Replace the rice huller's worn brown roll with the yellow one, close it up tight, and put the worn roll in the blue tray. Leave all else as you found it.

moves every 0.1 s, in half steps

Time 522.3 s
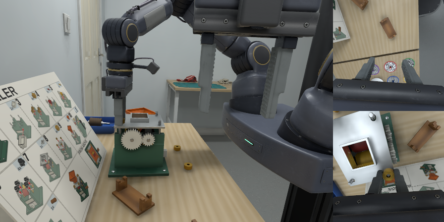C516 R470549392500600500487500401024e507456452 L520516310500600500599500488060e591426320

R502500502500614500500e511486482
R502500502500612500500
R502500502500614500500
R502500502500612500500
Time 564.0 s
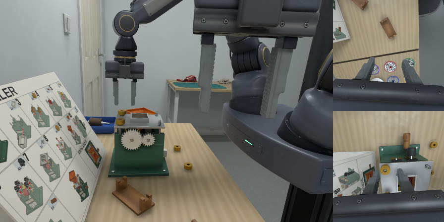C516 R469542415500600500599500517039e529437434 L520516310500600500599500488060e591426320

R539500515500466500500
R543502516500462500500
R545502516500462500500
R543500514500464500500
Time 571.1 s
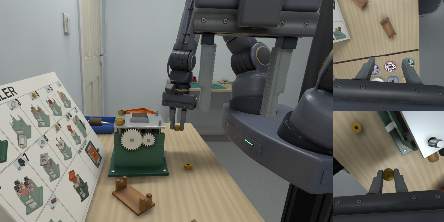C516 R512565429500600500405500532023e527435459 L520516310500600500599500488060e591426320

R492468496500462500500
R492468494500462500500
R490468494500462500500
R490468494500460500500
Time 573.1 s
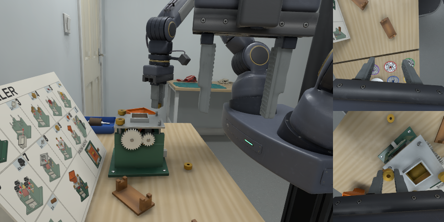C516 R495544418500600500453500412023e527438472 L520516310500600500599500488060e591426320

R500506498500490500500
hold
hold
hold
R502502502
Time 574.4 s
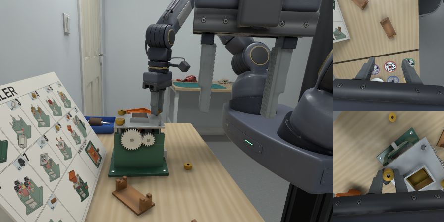C516 R494549418500600500456500410023e524440471 L520516310500600500599500488060e591426320

hold
R500500502500544500500
R502500502500590500500
R502500502500610500500
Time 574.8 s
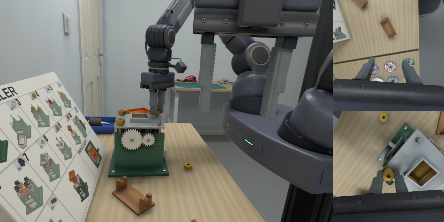C516 R494549418500600500430500428023e525439469 L520516310500600500599500488060e591426320

R502500502500608500500
R502500502500608500500
R502500502500608500500
R502500502500606500500
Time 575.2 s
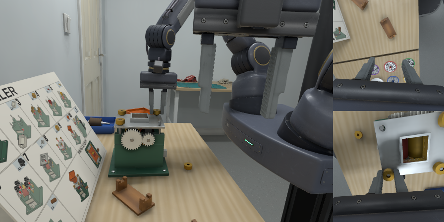C516 R494549418500600500400500499023e528436463 L520516310500600500599500488060e591426320

R502500502500608500500
R502500502500608500500
R502500502500608500500
R502500502500606500500
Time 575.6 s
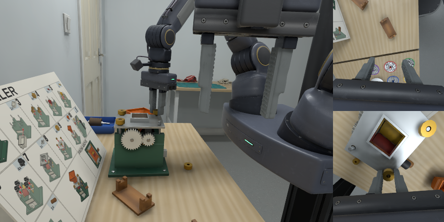C516 R494549418500600500430500571023e531433457 L520516310500600500599500488060e591426320

R502500502500610500500
R502500502500610500500e511494476
R502500502500606500500
R502500502500608500500
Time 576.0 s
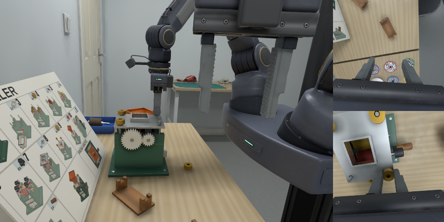C516 R494549418500600500503500600023e534431452 L520516310500600500599500488060e591426320

R502500502500606500500
R502500502500608500500
R502500502500606500500
R502500502500608500500
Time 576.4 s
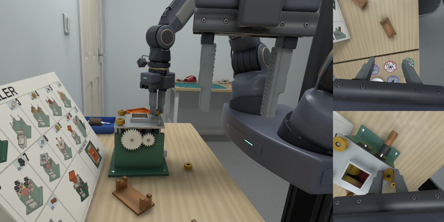C516 R494549418500600500573500568023e537430444 L520516310500600500599500488060e591426320

R502500502500608500500
R502500502500608500500
R502500502500606500500
R502500502500606500500
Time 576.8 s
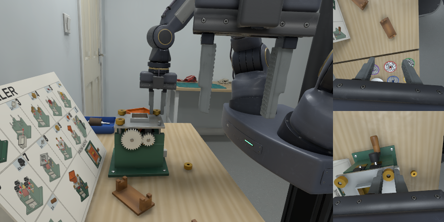C516 R494549418500600500600500495023e540430436 L520516310500600500599500488060e591426320

R502500502500600500513
R502500502500558500500
R502500502500504500500
R502500502500448500500
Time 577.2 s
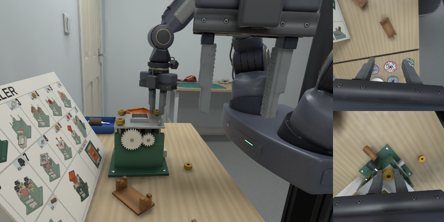C516 R494549418500600500589500454023e543430431 L520516310500600500599500488060e591426320

R502500502500408500500
R500498502500390500500
R500498502500384500500
R502498500500388500500
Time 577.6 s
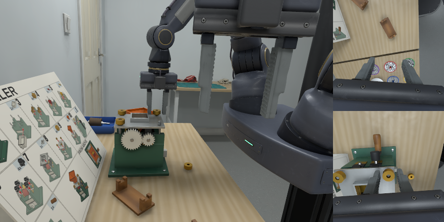C516 R494549418500600500596500528036e539430439 L520516310500600500599500488060e591426320

R502500500500388500500
R502500502500386500500
R502498502500386500500
R502498502500388500500
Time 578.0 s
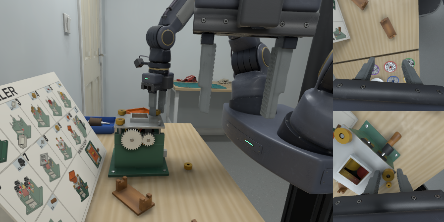C516 R494549418500600500545500589036e536430447 L520516310500600500599500488060e591426320

R500498502500386500500
R500500502500386500500
R500500500500388500500
R502498500500390500500
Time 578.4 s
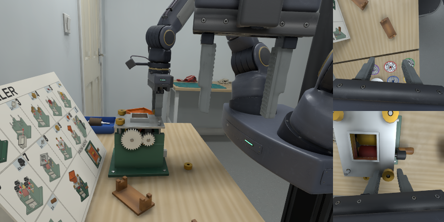C516 R494549418500600500464500593036e532432454 L520516310500600500599500488060e591426320

R502498502500386500500
R502500502500386500500
R502500500500388500500
R502498500500386500500
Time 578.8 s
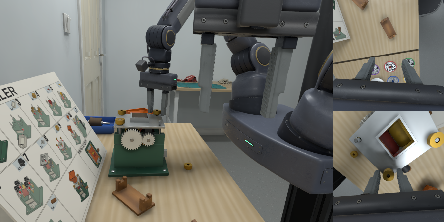C516 R494549418500600500406500534036e529435461 L520516310500600500599500488060e591426320

R502498502500390500500
R502500502500388500500
R502500500500386500500
R502500500500388500500e481520531
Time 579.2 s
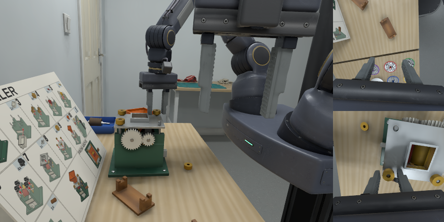C516 R494549418500600500411500454036e526438467 L520516310500600500599500488060e591426320

R502498502500388500500
R502498502500386500500
R502500500500386500500
R502500500500386500500
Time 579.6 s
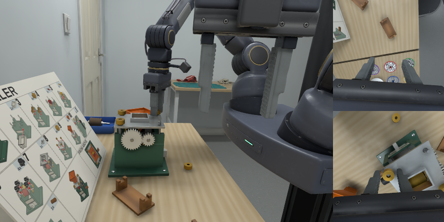C516 R494549418500600500474500403036e522442473 L520516310500600500599500488060e591426320

R502500502500396500476
R502498502500442500500
R502498502500496500500
R502500500500552500500
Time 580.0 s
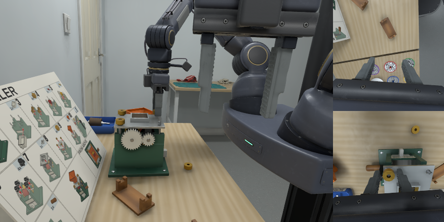C516 R494549418501600500518500402034e521444475 L520516310500600500599500488060e591426320

R502500500500592500500
R502500502500610502500
R502500502500614502500
R502500502500614500500
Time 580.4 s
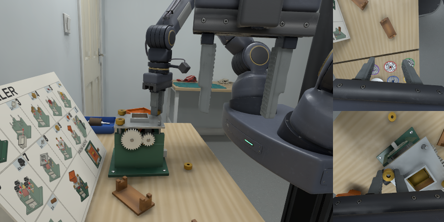C516 R494549418500600500446500416024e524440470 L520516310500600500599500488060e591426320

R502500502500612500500
R502500502500614500500
R502500502498614500500
R502500502500612500500
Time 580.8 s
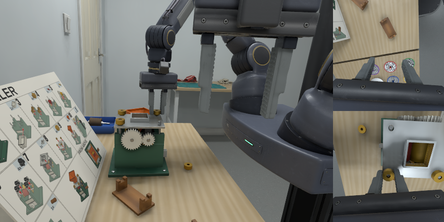C516 R494549418500600500401500483024e527437465 L520516310500600500599500488060e591426320

R502500502500614500500
R502500502500614500500
R502500502500612500500
R502500502500612500500
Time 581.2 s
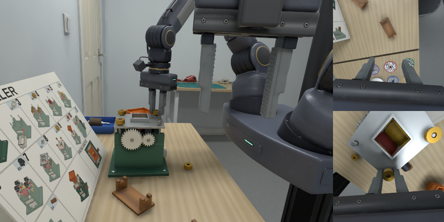C516 R494549418500600500421500561024e530434459 L520516310500600500599500488060e591426320

R502500502500614500500
R502500502500614500500
R502500502500612500500
R502500502500612500500
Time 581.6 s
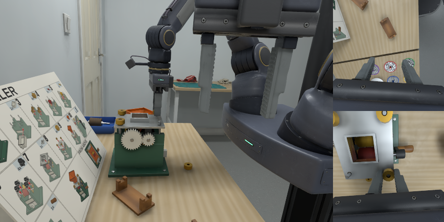C516 R494549418500600500493500600024e533431452 L520516310500600500599500488060e591426320

R502500502500614500500
R502500502500614500500
R502500502500612500500
R502500502500610500500e513496470
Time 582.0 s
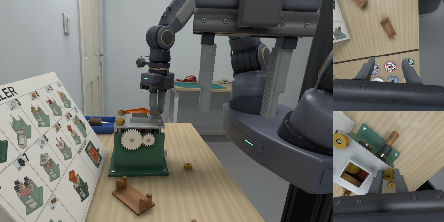C516 R494549418500600500570500571024e537430444 L520516310500600500599500488060e591426320

R502500502500610500500
R502500502500614500500
R502500502500612500500
R502500502500612500500
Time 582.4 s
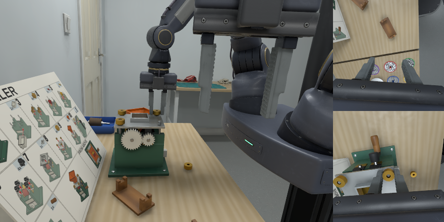C516 R494549418500600500600500496024e540430436 L520516310500600500599500488060e591426320

R502500502500604500500
R502500502500566500500
R502500502500524500500
hold
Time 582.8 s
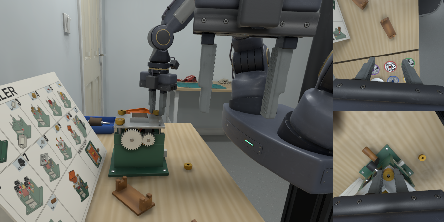C516 R494549418500600500586500449024e542430431 L520516310500600500599500488060e591426320

hold
hold
R502500502500492500512
R502500502500480500500
R502500502500444500500
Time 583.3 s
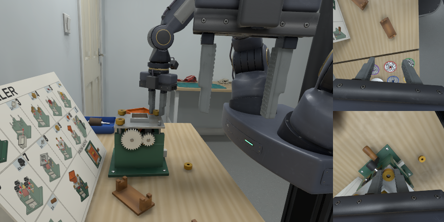C516 R494549418500600500589500455032e542430431 L520516310500600500599500488060e591426320

R500498502500408500500
R500498502500390500500
R500498502500386500500
R502498500500386500500
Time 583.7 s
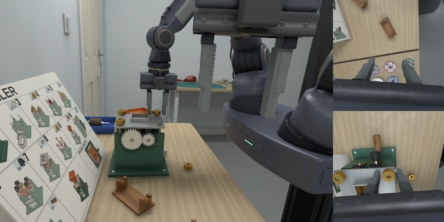C516 R494549418500600501596500527036e539430439 L520516310500600500599500488060e591426320

R502498500500386500500
R502500502500390500500
R502500502500388500500
R502498502500386500500
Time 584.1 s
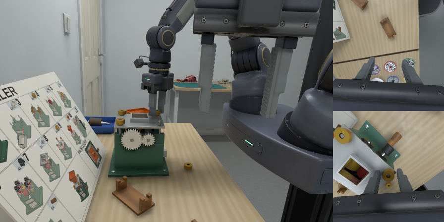C516 R494549418500600501554500584036e535430447 L520516310500600500599500488060e591426320

R502498502500388500500
R502500500500386500500
R500500500500388498500
R500498502500388500500
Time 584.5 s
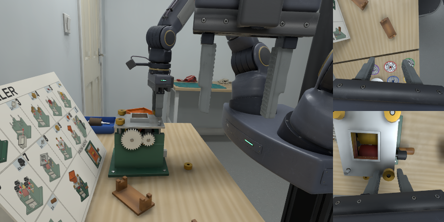C516 R494549418500600500462500593036e532432455 L520516310500600500599500488060e591426320

R502498502500390500500
R502500502500390500500
R502500500500386500500
R502500500500386500500
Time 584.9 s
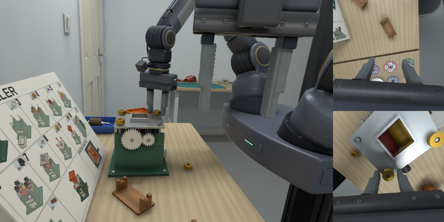C516 R494549418500600500406500535036e529435461 L520516310500600500599500488060e591426320

R502498502500390500500
R502498502500386500500
R502500500500384500500
R502500500500388500500
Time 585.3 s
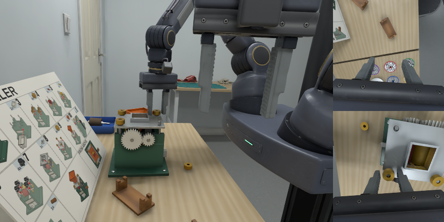C516 R494549418500600500412500453036e526438467 L520516310500600500599500488060e591426320

R500500502500390500500e483522531
R502498502500390500500
R502498502500388500500
R502500500500386500500
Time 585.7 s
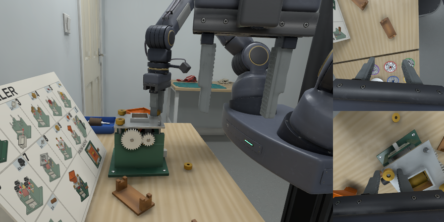C516 R494549418500600500474500403036e522442473 L520516310500600500599500488060e591426320

R502500500500394500476
R502498500500440500500
R502498502500494500500
R502500502498554500500
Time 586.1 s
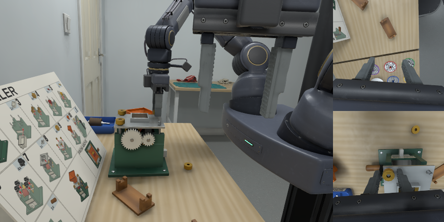C516 R494549418501600500518500402031e521445475 L520516310500600500599500488060e591426320

R502500500498592502500
R502500502500608500500
R502500502500614500500
R502500502500614500500
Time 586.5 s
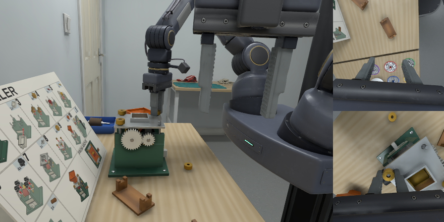C516 R494549418500600500446500416025e524440471 L520516310500600500599500488060e591426320

R502500502500612500500
R502500500500614500500
R502500500500614500500
R502500500500612500500
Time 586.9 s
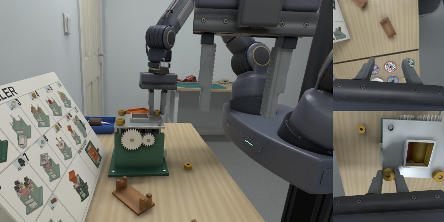C516 R494549418500600500401500484025e527437465 L520516310500600500599500488060e591426320

R502500500500610500500
R502500502500614500500
R502500502500614500500
R502500502500614500500
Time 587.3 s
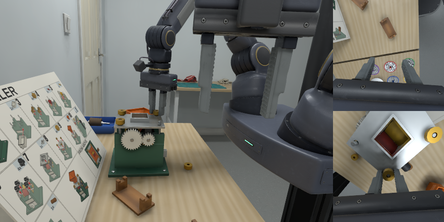C516 R494549418500600500415500553025e530434459 L520516310500600500599500488060e591426320

R502500502500614500500
R502500502500612500500
R500500502500614500500
R500500502500610500500
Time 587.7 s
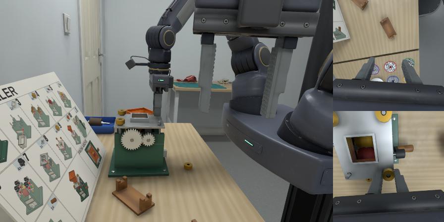C516 R494549418500600500494500600025e533432452 L520516310500600500599500488060e591426320

R500500502500610500500
R500500502500614500500
R502500502500614502500
R502500502500614502500e513494468
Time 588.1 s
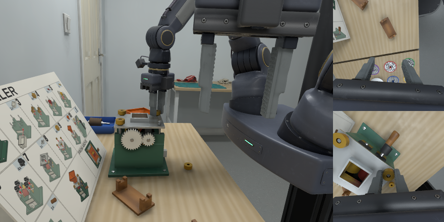C516 R494549418500600500569500572025e536430445 L520516310500600500599500488060e591426320

R502500502500612500500
R502500502500612500500
R502500502500612502500
R502500502500614500500
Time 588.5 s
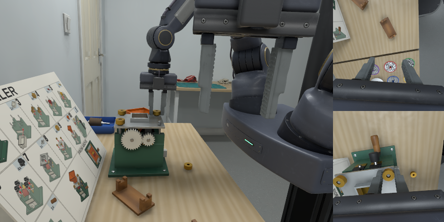C516 R494550418500600500600500507025e539430437 L520516310500600500599500488060e591426320

R502500502500604500511
R502500502500560502500
R502500502500510500500
R502500502500450500500
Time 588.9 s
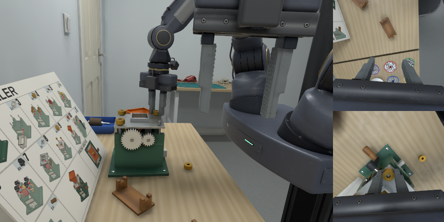C516 R494550418500600500588500453025e542430432 L520516310500600500599500488060e591426320

R502500502500408500500
R502500502500390500500
R502500502500386500500
R502500502500386500500
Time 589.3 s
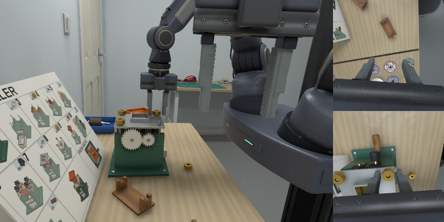C516 R494550418500600500597500524036e538430439 L520516310500600500599500488060e591426320

R500498502500386500500
R500498502500386500500
R500498502500386500500
R502498502500388500500
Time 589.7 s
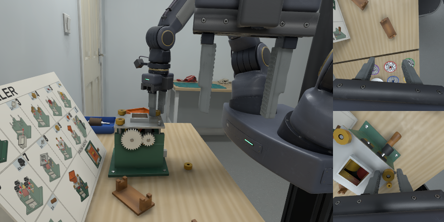C516 R494550418500600500546500589036e535431448 L520516310500600500599500488060e591426320

R502498500500388500500
R502500500500390500500
R502500500500390500500
R502500502500388500500
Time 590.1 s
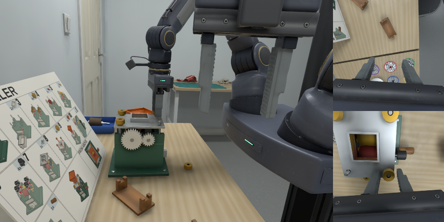C516 R494550418500600500465500594036e531432455 L520516310500600500599500488060e591426320

R502498502500388500500
R502498502500388500500
R502500502500388500500
R502500502500388500500
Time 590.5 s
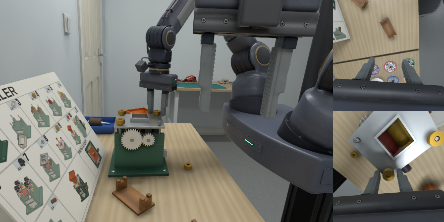C516 R494550418500600500407500537036e528435461 L520516310500600500599500488060e591426320

R500500500500388500500
R500498500500390500500
R502498500500386500500
R502500502500388500500
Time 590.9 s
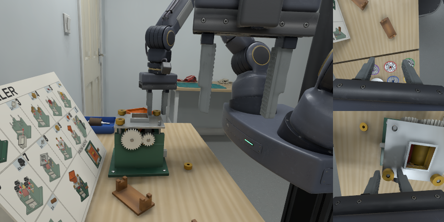C516 R494549418500600500410500456036e525438467 L520516310500600500599500488060e591426320

R502500502500396500500
R502498502500434502500
R502498500500474502500
hold
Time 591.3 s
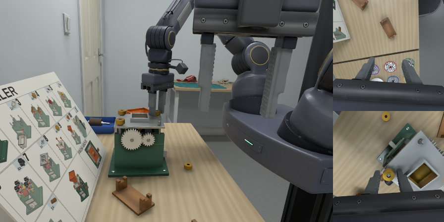C516 R494550418500600500443500418036e524440470 L520516310500600500599500488060e591426320

hold
R502500502500508500476
R502500502500522500500
R502500500498556500500
